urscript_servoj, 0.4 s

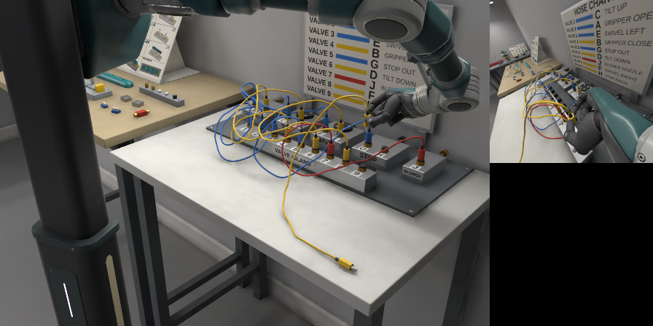R joints 77 86 -118 72 -8 67 121, 378 -427 162, -25 73 -64, 95 32 -1, 2, tips 17 34 107, 19 58 108, 6 45 62, -10 43 55, -22 42 50. Torso joints 841. Base. Camera -656 -643 600, 79 39 -46, 43 -90 -2
servoj([1.3520, 1.5058, -2.0591, 1.2509, -0.1419, 1.1618, 2.1203])
rq_move(249)
set_thumb([0.017, 0.034, 0.107])
set_index([0.019, 0.058, 0.108])
set_middle([0.006, 0.045, 0.062])
set_ring([-0.010, 0.043, 0.055])
set_little([-0.022, 0.042, 0.050])
set_torso([0.841])
set_base([0.000, 0.000, 0.0000])

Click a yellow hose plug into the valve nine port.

servoj([1.1477, 1.2832, -2.1529, 0.8559, 0.1821, 1.3448, 1.9227])
rq_move(255)
set_thumb([0.019, 0.051, 0.097])
set_index([0.021, 0.043, 0.098])
set_base([0.000, 0.000, -0.0001])
